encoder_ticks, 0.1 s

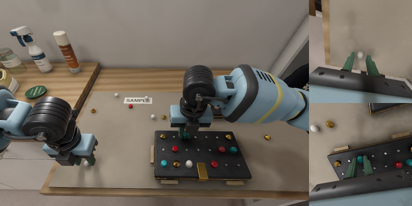R joints 102 30 -80 111 -99 98 -100, 438 -102 64, -1 -1 -100, 0 -100 1, 18. L joints 122 54 -110 133 -96 77 -102, 360 215 38, -1 0 -100, -2 -100 0, 34. Torso joints 426. Base. Head 0 46. Camera 184 0 476, 70 0 -72, 0 -100 0
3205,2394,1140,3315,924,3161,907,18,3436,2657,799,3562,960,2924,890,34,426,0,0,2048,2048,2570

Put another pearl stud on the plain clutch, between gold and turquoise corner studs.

3198,2395,1135,3315,915,3155,905,0,3417,2654,791,3556,938,2914,892,34,426,0,0,2048,2049,2570
